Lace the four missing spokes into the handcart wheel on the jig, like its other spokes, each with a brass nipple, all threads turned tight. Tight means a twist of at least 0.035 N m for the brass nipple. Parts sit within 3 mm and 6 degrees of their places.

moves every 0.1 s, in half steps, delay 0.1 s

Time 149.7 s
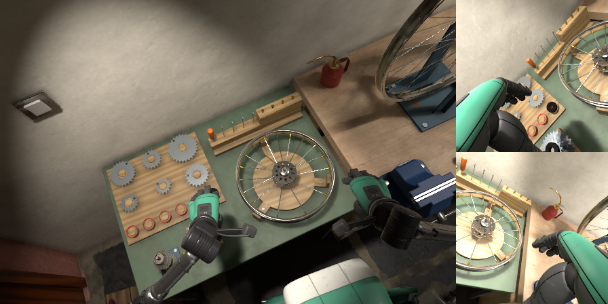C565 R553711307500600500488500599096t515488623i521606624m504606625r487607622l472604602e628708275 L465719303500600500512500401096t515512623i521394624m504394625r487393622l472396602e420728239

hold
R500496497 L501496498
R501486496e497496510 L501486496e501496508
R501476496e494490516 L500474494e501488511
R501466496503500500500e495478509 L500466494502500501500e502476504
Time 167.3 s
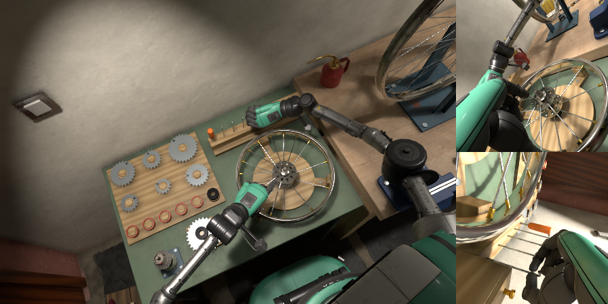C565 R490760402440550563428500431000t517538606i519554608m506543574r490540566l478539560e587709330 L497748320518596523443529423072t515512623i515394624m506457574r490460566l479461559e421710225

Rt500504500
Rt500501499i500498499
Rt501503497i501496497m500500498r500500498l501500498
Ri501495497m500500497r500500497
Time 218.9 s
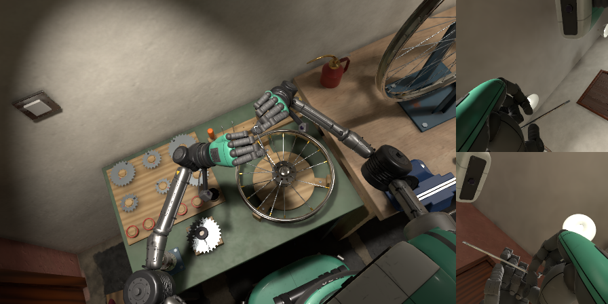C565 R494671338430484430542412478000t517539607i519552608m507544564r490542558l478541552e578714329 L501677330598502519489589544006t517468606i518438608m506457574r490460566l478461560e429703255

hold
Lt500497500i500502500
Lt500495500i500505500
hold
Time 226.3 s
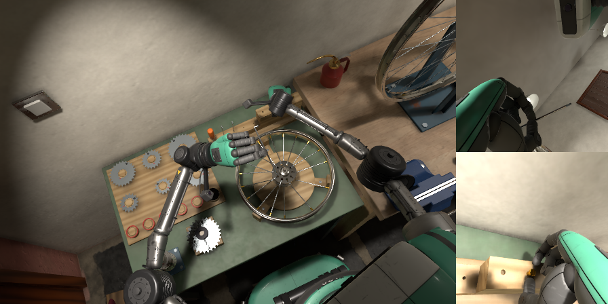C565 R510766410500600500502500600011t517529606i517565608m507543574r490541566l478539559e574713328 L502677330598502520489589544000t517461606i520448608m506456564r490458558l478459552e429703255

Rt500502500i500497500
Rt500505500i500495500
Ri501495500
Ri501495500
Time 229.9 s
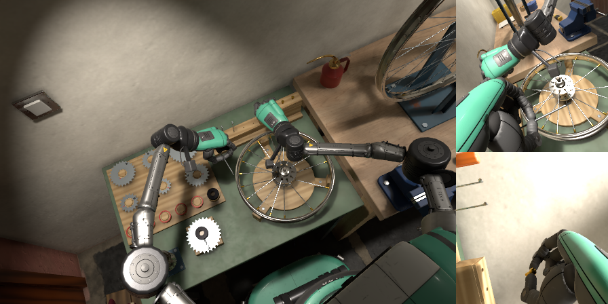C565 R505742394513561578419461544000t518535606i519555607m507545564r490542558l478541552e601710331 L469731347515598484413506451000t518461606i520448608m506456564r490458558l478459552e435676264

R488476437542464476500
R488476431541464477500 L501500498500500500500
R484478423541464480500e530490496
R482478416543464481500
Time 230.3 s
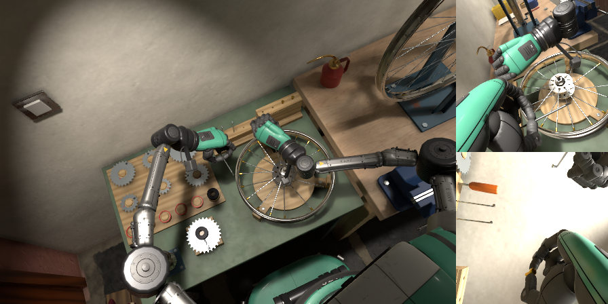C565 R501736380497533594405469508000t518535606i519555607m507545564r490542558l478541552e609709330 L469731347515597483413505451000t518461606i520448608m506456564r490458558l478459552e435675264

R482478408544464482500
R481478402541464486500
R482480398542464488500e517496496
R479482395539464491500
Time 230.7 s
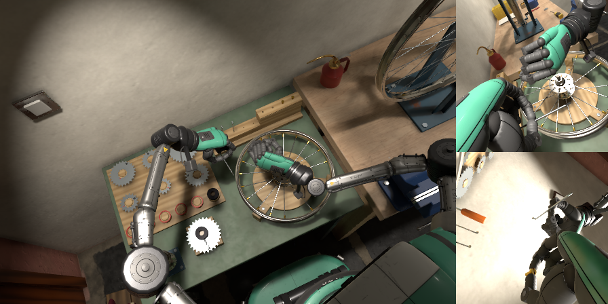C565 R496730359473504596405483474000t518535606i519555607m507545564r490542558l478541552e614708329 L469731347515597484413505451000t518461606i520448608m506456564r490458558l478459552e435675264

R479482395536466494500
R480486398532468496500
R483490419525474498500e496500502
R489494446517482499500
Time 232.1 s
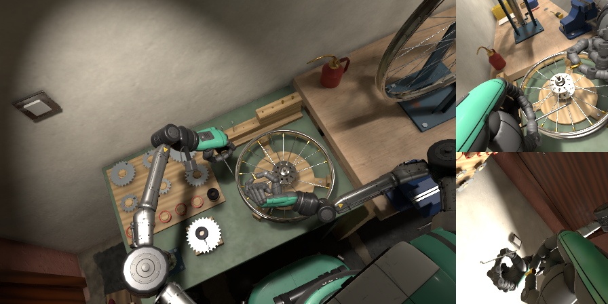C565 R490725331445476580418500443000t518535606i519555607m507545564r490542558l478541552e615709328 L469731347515597484413505451000t518461606i520448608m506456564r490458558l478459552e435675264

B470496468
B457494454
B448493445
B444493441
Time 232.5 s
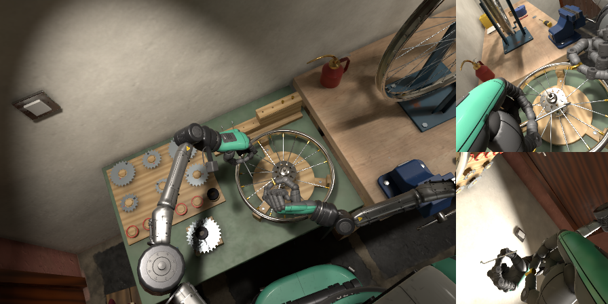C565 R504725327452477585413501451000t518535606i519555607m507545564r490542558l478541552e628709312 L484732345514597482409505458000t518461606i520448608m506456564r490458558l478459552e444676263

B445493442
B452494448
B463496459
B478498475
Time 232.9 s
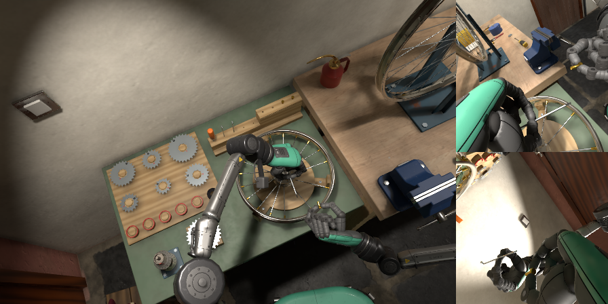C565 R535724307469476592405500468000t518535606i519555607m507545564r490542558l478541552e652709275 L520730329510598480403505476000t518461606i520448608m506456564r490458558l478459552e462675259

B492499491
hold
hold
hold
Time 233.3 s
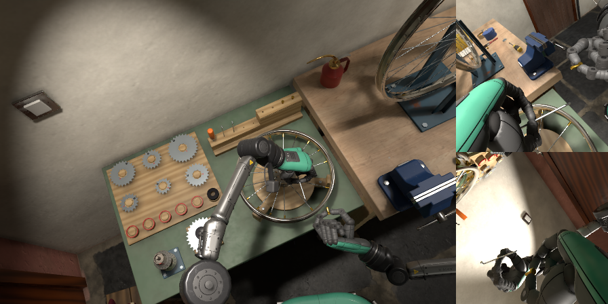C565 R538725306471476593404500471000t518535606i519555607m507545564r490542558l478541552e657709265 L523731328509598480402505479000t518461606i520448608m506456564r490458558l478459552e466675258

hold
hold
hold
hold
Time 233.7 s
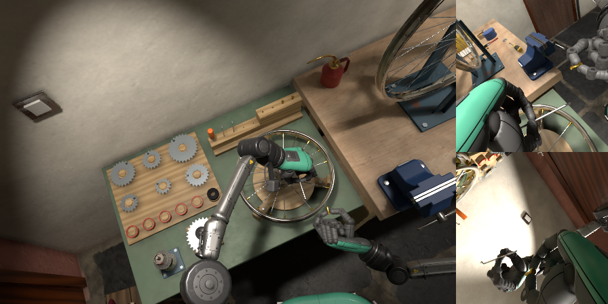C565 R539724305471476593404500471000t518535606i519555607m507545564r490542558l478541552e657709266 L524731327509598480402505479000t518461606i520448608m506456564r490458558l478459552e466675258

hold
hold
R491536492500498500500 L498542499499498504500
R480572486498496499500 L494586498501496508500
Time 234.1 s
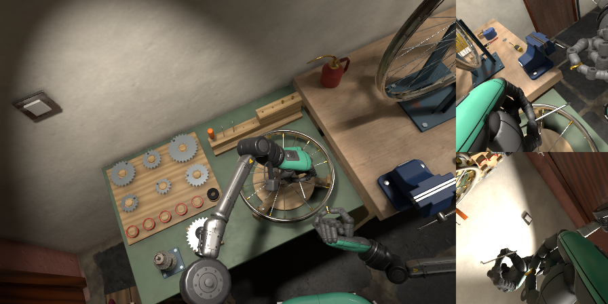C565 R538725306471476593404500470000t518535606i519555607m507545564r490542558l478541552e657709266 L524732328509598480402505479000t518461606i520448608m506456564r490458558l478459552e466675258

R475588486e466542505 L492604501499494510500
R475588486498496499500e464540506 L490598502499494510500
R475588486498496499500e463540503 L496586502
R478586486497496497500e462540499 L497572500500498503500
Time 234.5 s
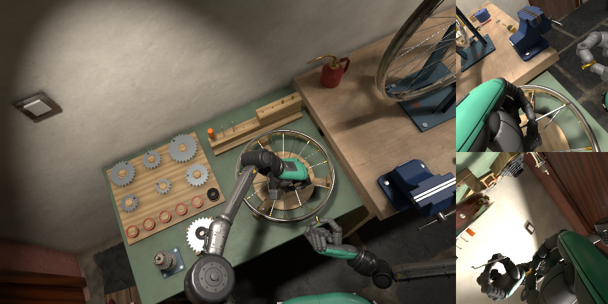C565 R533745302468477592405501468000t518535606i519555607m507545564r490542558l478541552e650717266 L522754327503598479403498475000t518461606i520448608m506456564r490458558l478459552e467682259

R479580490e463536497 L498556499
R481576494498498499500e463534497 L500548497
R485570503e464530498 L500528500502500501500
R488562511
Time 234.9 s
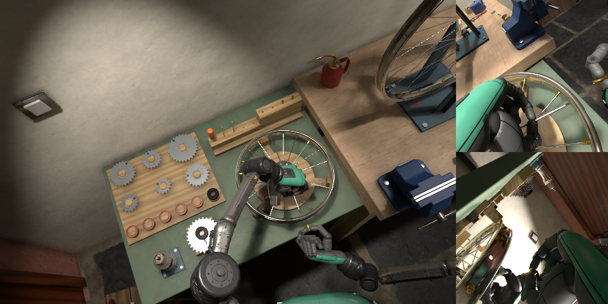C565 R528762301466479592406501466000t518535606i519555607m507545564r490542558l478541552e642726266 L521766327502598479403497475000t518461606i520448608m506456564r490458558l478459552e469689261

R490556515
R491550516 L500498500
R495530512
L501500498
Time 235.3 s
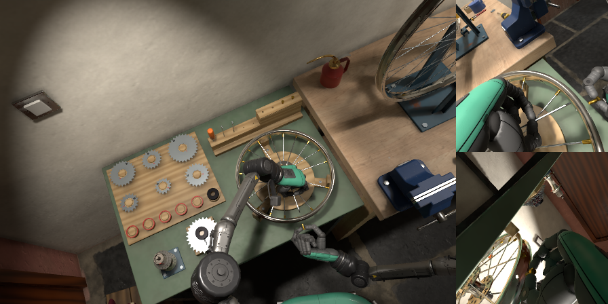C565 R526773304466478592406501466000t518535606i519555607m507545564r490542558l478541552e635731265 L521766327502598480403497475000t518461606i520448608m506456564r490458558l478459552e469689261

hold
hold
hold
R500498503500498500500 L499506502
R499498504 L497512500
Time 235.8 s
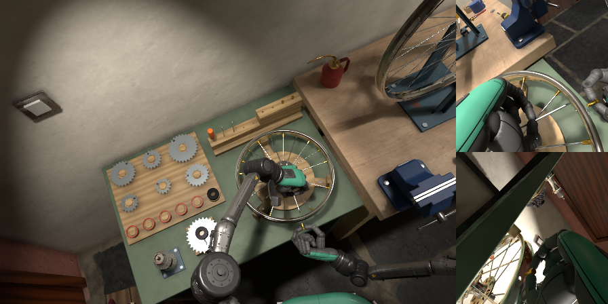C565 R526774304466479592406501466000t518535606i519555607m507545564r490542558l478541552e634732265 L522766327502598480403497475000t518461606i520448608m506456564r490458558l478459552e469689261

R499496507 L500512500
R498496506501498498500 L500510500502498501500
R498496506 L500510500
R498498506 L498510499500500500500
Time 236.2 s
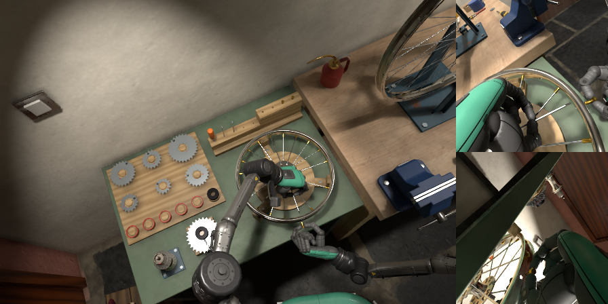C565 R526773305465479591406502465000t518535606i519555607m507545564r490542558l478541552e634731266 L521768328502598480403497474000t518461606i520448608m506456564r490458558l478459552e470691261

R499498504 L500506497
hold
L501502496506500502500
L501504496513500503500
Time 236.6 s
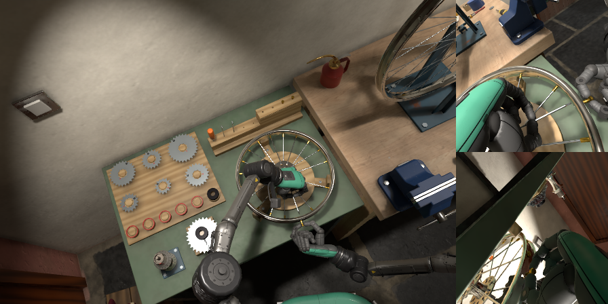C565 R526773306464479591407502464000t518535606i519555607m507545564r490542558l478541552e634730266 L521770327502598480403496474000t518461606i520448608m506456564r490458558l478459552e470692261

L501504496516500503500
L500506497515500505500
L500506497515500505500
L501504498513500503500
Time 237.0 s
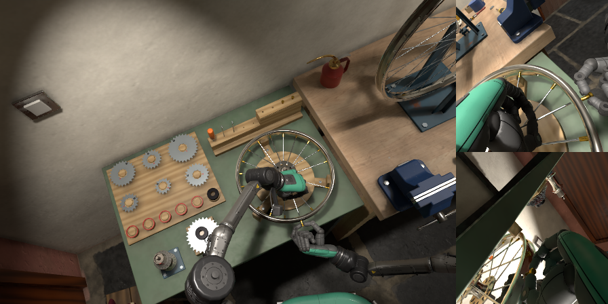C565 R526773306464478591407502464000t518535606i519555607m507545564r490542558l478541552e634730266 L521771327499599490404496474000t518461606i520448608m506456564r490458558l478459552e466689259

L501502496509500502500
L504500493
L502500491
L502500491
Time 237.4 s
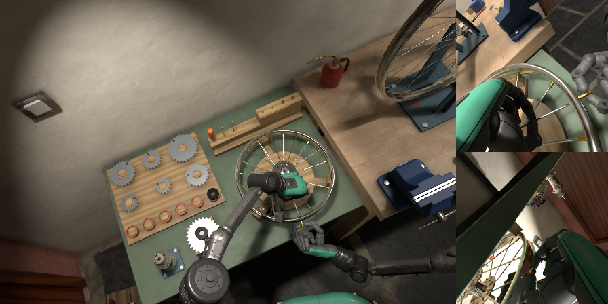C565 R526773306464479591407502464000t518535606i519555607m507545564r490542558l478541552e634730266 L522772326497600496404496474000t518461606i520448608m506456564r490458558l478459552e464688257

hold
hold
hold
R499498502497500500500
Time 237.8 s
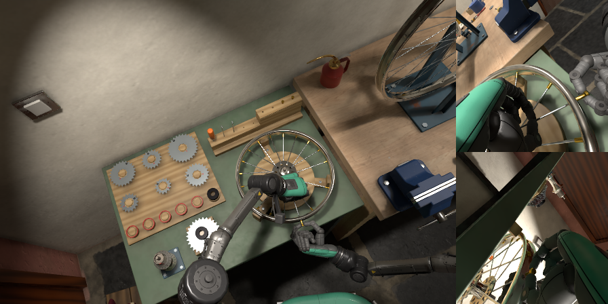C565 R526773306464479591407502464000t518535606i519555607m507545564r490542558l478541552e634730266 L522772325497600497404496474000t518461606i520448608m506456564r490458558l478459552e463687257

R499498504497502500500 L501500498
R498498506497504500500
R498498506 L501500498
R498496506
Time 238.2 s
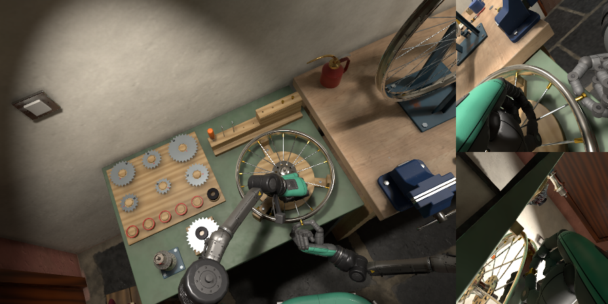C565 R525773307466480592406502466000t518535606i519555607m507545564r490542558l478541552e633730266 L522772325497600496404496474000t518461606i520448608m506456564r490458558l478459552e463688257

R498496509
R498496509500502500500
R498498509499504502500
R499498507499506502500
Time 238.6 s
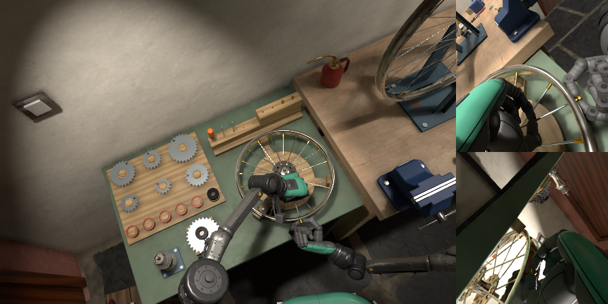C565 R525773309467480592406501467000t518535606i519555607m507545564r490542558l478541552e633730266 L522772325497600496404496474000t518461606i520448608m506456564r490458558l478459552e463688257

R499498504500506500500
R500498503500504500500
hold
hold
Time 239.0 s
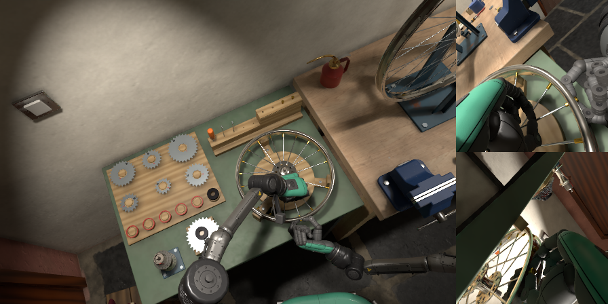C565 R525772310470481593405501470000t518535606i519555607m507545564r490542558l478541552e632731266 L522772325497600496404496474000t518461606i520448608m506456564r490458558l478459552e463688257

hold
Rt500502499i500498499
Rt500500499i500499500
Rt500499500i500501500
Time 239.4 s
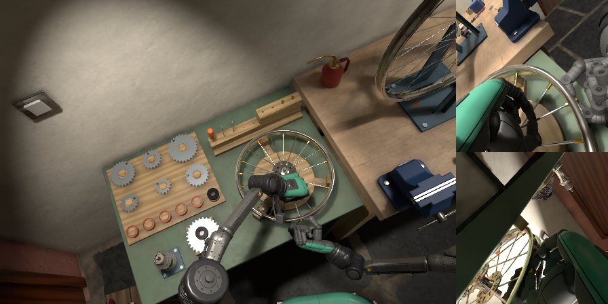C565 R525772311470481594405501470000t518535606i519555607m507545564r490542558l478541552e632731266 L522772325497600496404496474000t518461606i520448608m506456564r490458558l478459552e463688257

Rt500498500i500502500
Rt500497500i500503500
Rt500497501i500503500
Rt500498500
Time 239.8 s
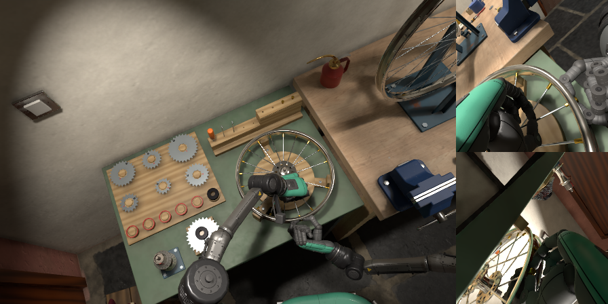C565 R525772311470481594405501470004t518532606i519558608m507545564r490542558l478541552e632731266 L522772325497600496404496474000t518461606i520448608m506456564r490458558l478459552e463688257

Rt500501500
R498500499t500501500
Rt500501500
R501500493i499502500m500500502r500500501l500499501
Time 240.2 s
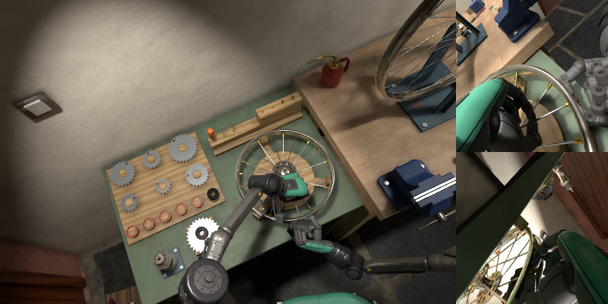C565 R525773311470481594405501470005t518532606i519559608m507545564r490542558l478541552e632731266 L522772325497600496404496474000t518461606i520448608m506456564r490458558l478459552e463688257

R505502485m500499505r500499504l500500503
R509502484m500500506l500500503
R513502490i500501500m500500506r500500504l500499503
R517502496500498500500m500500505r500500503l500500503
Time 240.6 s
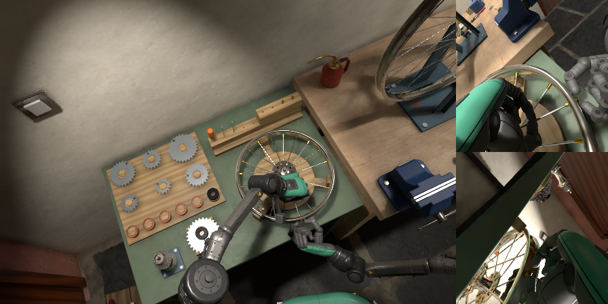C565 R526773308470481594405501470006t518532606i518561608m507544569r490541561l478541555e633732265 L522772325497600496404496474000t518461606i520448608m506456564r490458558l478459552e463688257

R518502497m499500502l500500502e512488505
R514500499500498500500m499500502r500500502l500500502e506490505
R506500505r500500502
R500500506
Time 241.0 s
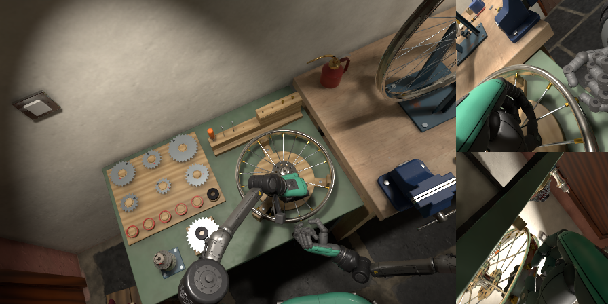C565 R529773308469481593405501469006t518532606i518562608m506544573r490541564l478541557e635730266 L522772325497600496404496474000t518461606i520448608m506456564r490458558l478459552e463688257

R498498506r500499501
R498496506r500499501l501499501
R498498506
R499498504
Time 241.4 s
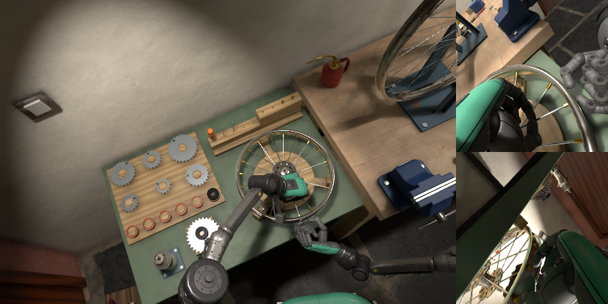C565 R529773309469481593405501469006t518532606i518562607m506544574r490540566l478540559e635730266 L522772325497600496404496474000t518461606i520448608m506456564r490458558l478459552e463688257

hold
hold
hold
R504500493i499501501
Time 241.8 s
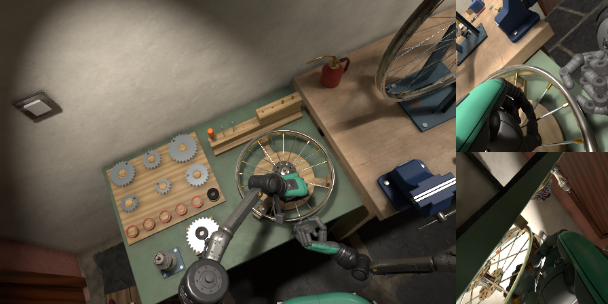C565 R529773310469481593405501468006t518532606i518562607m506544574r490540566l479539559e635730266 L522772325497600496404496474000t518461606i520448608m506456564r490458558l478459552e463688257

R506502481
R508506470
R510504464500498500500
R515480473493496496500i500499500 L494498498500508500500
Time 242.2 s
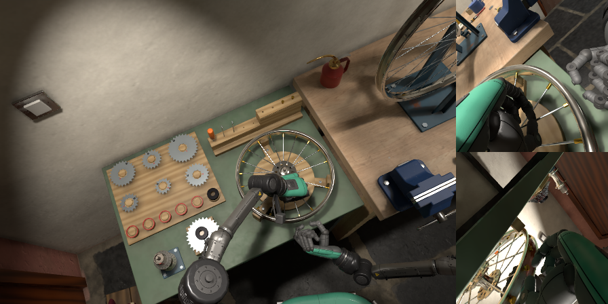C565 R530774306469481593405501469006t518532606i518563608m506544574r490540566l479539559e636731265 L522772325497600496404496474000t518461607i520448608m506456564r490458558l478459552e463688257

R520448489485492493500 L487498497500516500500
R530418502482486484500e573420513 L481500497501524498500
R538400514481482479500e582396509 L477500496500528500500
R542396531484482476500e577390500 L474500496500530500500
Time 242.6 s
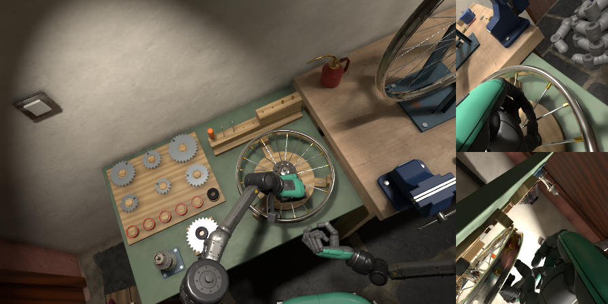C565 R534764303463492592407504463006t518532606i518562608m506544574r490540566l479539559e647721266 L520772325497600497401497484000t518461607i520448608m506456564r490458558l478459552e463689257

R542402546488482477500e562394493 L474500499500532500500
R539414565491486477500 L472500502500534500500
R535426582488490477500 L472498502502536501500
R528444596484496481500 L473500503500532500500
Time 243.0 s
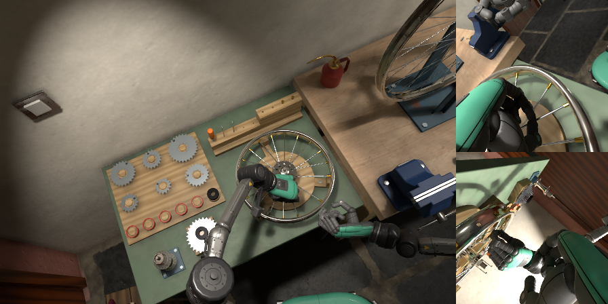C565 R544743315451510587415517450006t518532606i518562608m506544574r490540566l479539559e661699265 L513772325497600498401497512000t518461607i520448608m506456564r490458558l478459552e466692259

R519458604480500486500 L476500506500530500500
R508476610474504491500 L481500507499526502500
R499490612470508495500 L486500504499520502500
R489506611466512500500 L492500503500510500500
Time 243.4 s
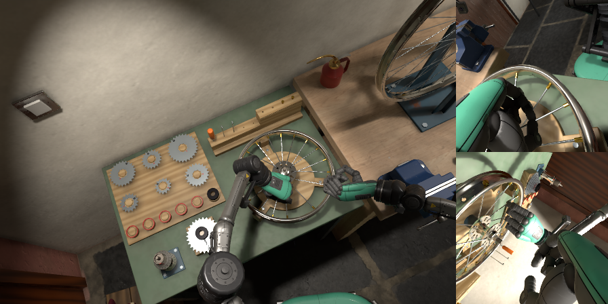C565 R547736335452527584417518447006t518532606i518562608m506544574r490540566l479539559e659693267 L509772325496600498405497531000t518461607i520448608m506456564r490458558l478459552e471695262

R481514605463514503500 Lt500498499
R476518580469514505500 Lt500499499i500501499
R480516551479512506500 Lt500501500i500499500
R490510523489508504500 Lt500502500i500498500
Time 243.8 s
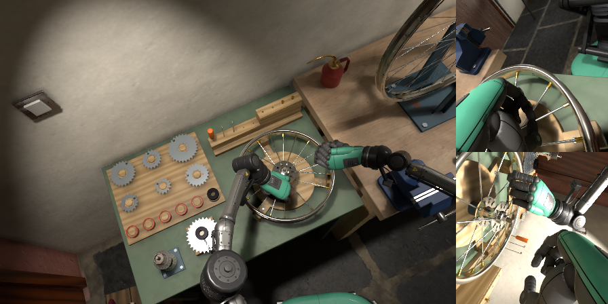C565 R543739358460548578412502453006t518532606i518562608m506544574r490540566l479539559e644696276 L508772326496600499406497535000t518461606i520448608m506456564r490458558l478459552e473696262

R498504506 L501496498t500503500i500498500
L501484498t500505500i499493500m500501503r500500502l500501501
L501472498t500506501i499491500m500500506l500500503
L500466500t500504500i499493500m500501507r500501506l500501504
